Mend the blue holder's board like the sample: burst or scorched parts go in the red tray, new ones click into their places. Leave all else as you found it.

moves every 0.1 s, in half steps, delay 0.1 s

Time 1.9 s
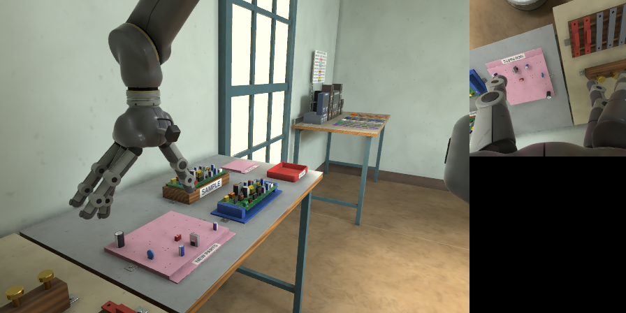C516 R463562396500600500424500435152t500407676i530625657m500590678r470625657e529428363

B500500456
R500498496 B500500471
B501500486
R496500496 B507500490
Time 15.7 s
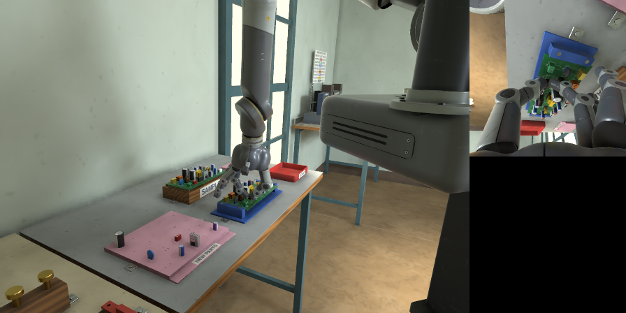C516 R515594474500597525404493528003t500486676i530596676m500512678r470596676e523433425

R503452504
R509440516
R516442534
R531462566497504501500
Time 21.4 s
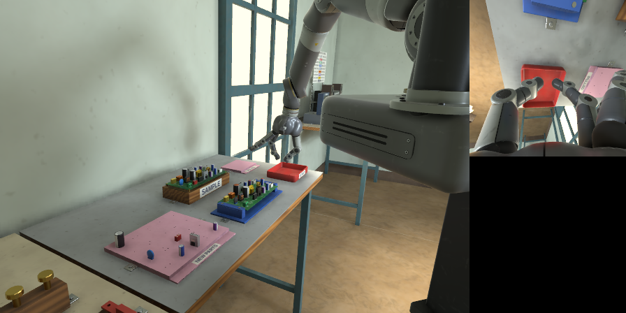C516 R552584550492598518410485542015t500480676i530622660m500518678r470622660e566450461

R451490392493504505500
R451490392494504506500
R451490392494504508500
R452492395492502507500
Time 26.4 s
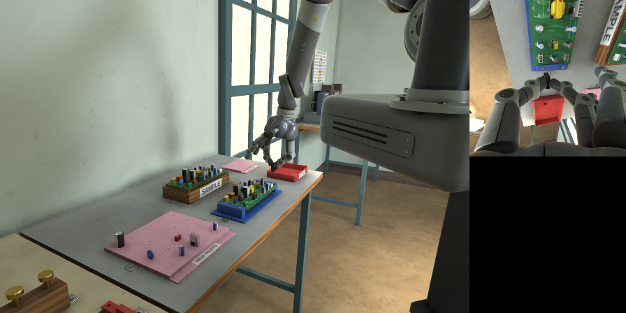C516 R541581521488598518417480552003t500486675i530596676m500512677r470596676e562432451

R559508606513508493500
R561508607513508493500
R561508607513508493500
R559508606510508494500
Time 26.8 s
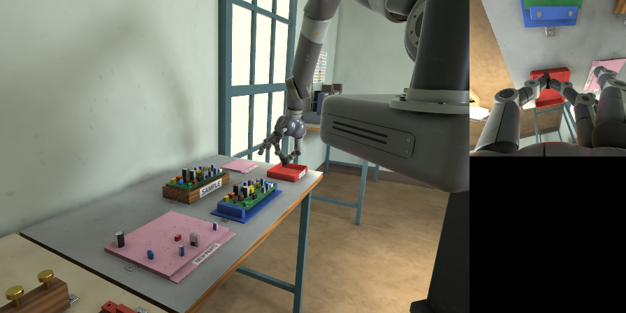C516 R555583544494596527419480556003t500486675i530595676m500512677r470595676e564443457

R559510606510506494500
R556514600510506494500
R542530574508504498500
R527544548505502498500
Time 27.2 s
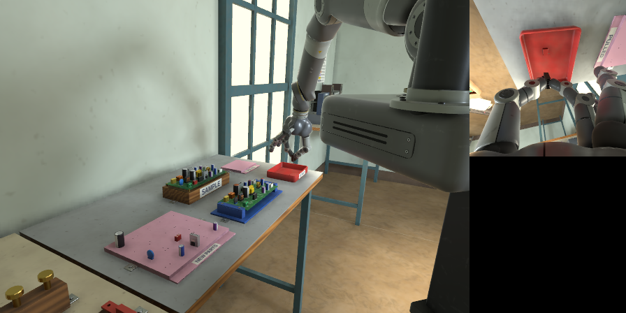C516 R568585567500595532421480558003t500486675i530595676m500512677r470594676e568458465

R513548523
R501546507
R498542499
R500534500
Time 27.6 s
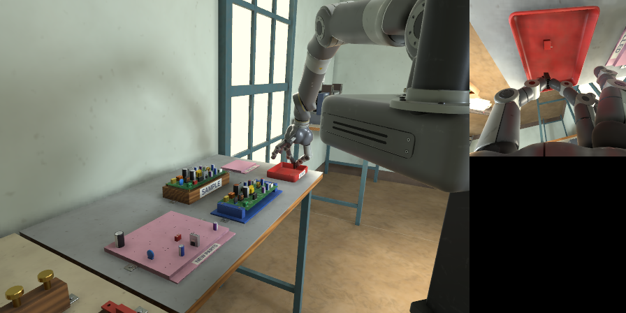C516 R570595571500594533421480558003t500486675i530595676m500512677r470594676e570472468

R500520500
hold
hold
hold
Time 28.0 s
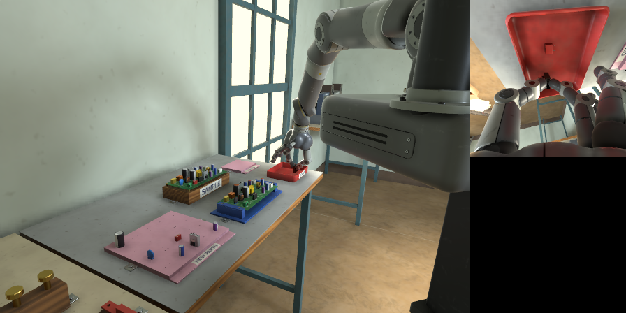C516 R570599571500594534421479558003t500486675i530595676m500512677r470594676e570475468

Rt500517492m500473486
Rt500506498m500490497
Rt500499500m500501500
Rt500498500m500502500
Rt500497499m500503499
hold
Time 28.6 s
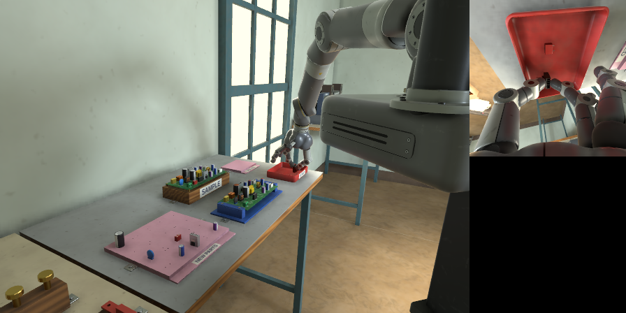C516 R570599571500594534421479558008t500484675i530595676m500515678r470594676e570475468

Rt500498500
Ri500506497m500501500r500506497
Rt500498501i500516491m500502501r500516491
Ri500517491r500517491
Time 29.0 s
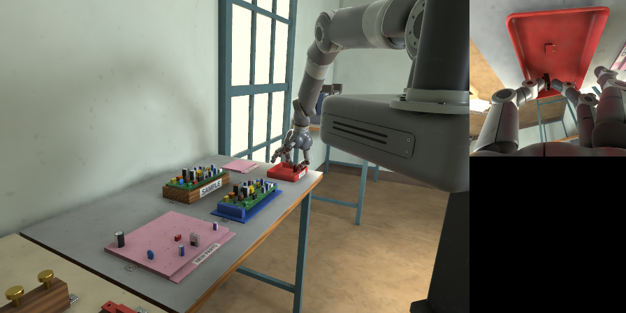C516 R570599571500594534421479558011t500482675i530595676m500516677r470595676e570475468

R500496500i500516490r500516490
R500476500i500514490r500514490
R499452497t500499500i500512491r500512491
R489436483i500509493r500509493
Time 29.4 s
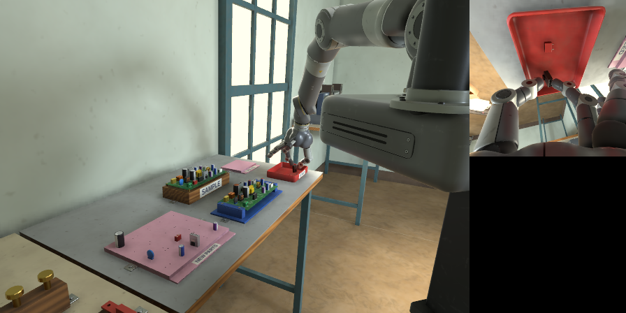C516 R570596571500594534421479558014t500480676i530618663m500518678r470617663e570474468

R477436463497500501500
R455456435496498500500
R439478411493496501500i500501499r500501499e453428466
R432492398489496499500e449438464
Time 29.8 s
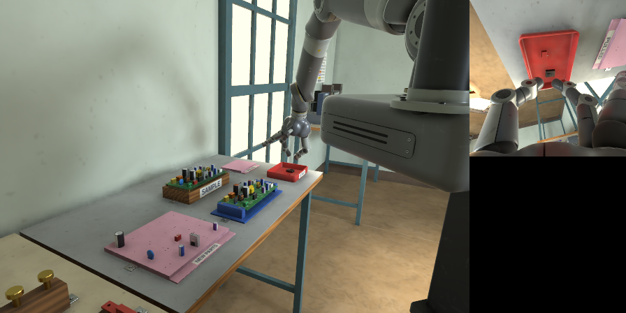C516 R563585561499595533421479557015t500480676i530624657m500518678r470624658e567457464

R433496396489496499500e453446464
R431498395488496501500e458452464
R431496395486494501500e459458462
R430496397486494501500e459462462
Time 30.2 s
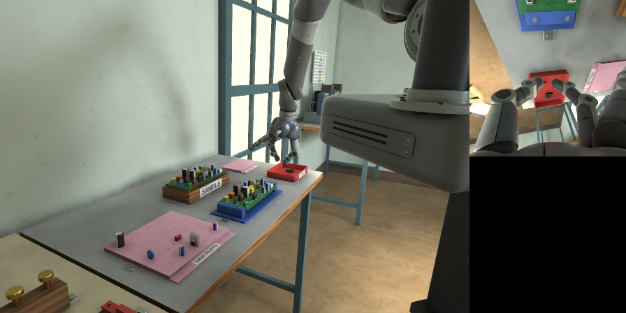C516 R548583538498597526419483556015t500480676i530625657m500518678r470624657e557444456

R430498397487494500500e461466463
R430498397487494500500e462470461
R430496397487494500500
R431496395487496500500
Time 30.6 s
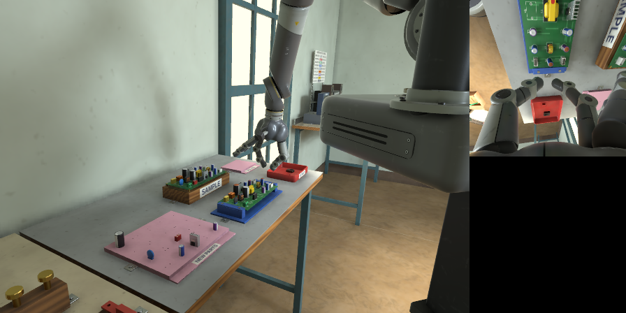C516 R533583515496598517416488553015t500480676i530625657m500518678r470624657e548436447

R431496395487496500500
R430496397487496500500
R431496400488496501500
R434502402490496502500
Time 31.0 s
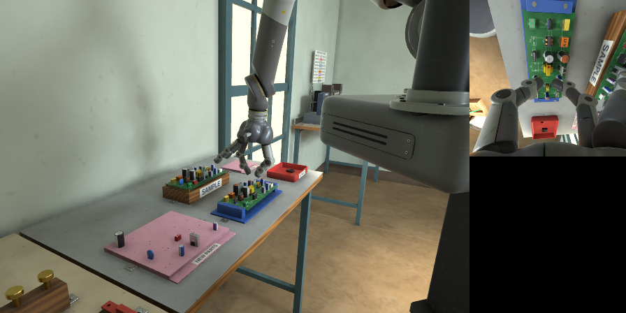C516 R517581492496600508415492552015t500480676i530625657m500518678r470624657e540430438

R441510410491496500500
R458528435
R475546462
R490546485497500501500
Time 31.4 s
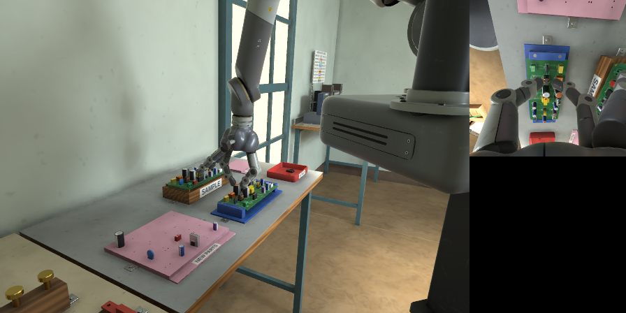C516 R506586475496600504414495550015t500480676i530625657m500518678r470624657e532429430

R497538496
R502520501
hold
hold
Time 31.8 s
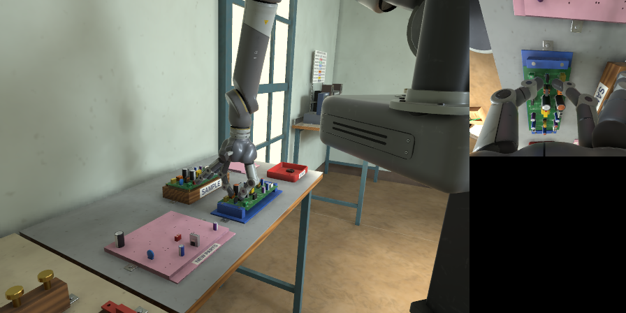C516 R505593474496600503414495550015t500480676i530625657m500518678r470624657e529435433

R500504500
R498508499t500503499i500499501m500496499r500499501
R498514499t500502500i500500499m500499500r500501500
R500518500t500503499i500498501m500495498r500499501
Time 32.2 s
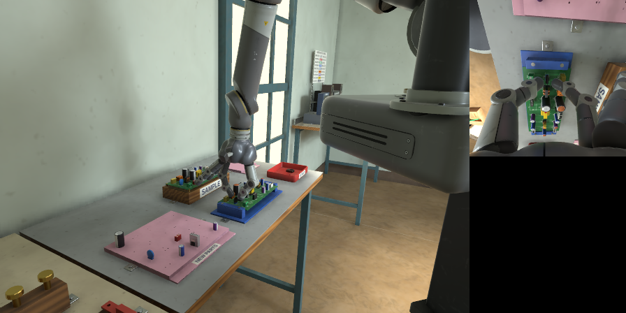C516 R505594474495600503414495550013t500481675i530624657m500516677r470624657e529436434

R502512501t500500501i500501499m500501501r500500499
R502504501t500502499i500500501m500496499r500499501
Rt500505498i500497503m500492497r500497502
Rt500500501i500500501m500501501r500505496
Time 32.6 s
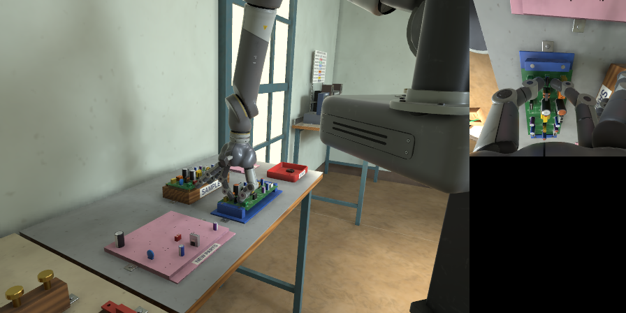C516 R505596474495600502414495550010t500482675i530625657m500515677r470621660e529438435

Rt500502501i500501499r500503497
Rt500502502
Rt500504501
Rt500505500
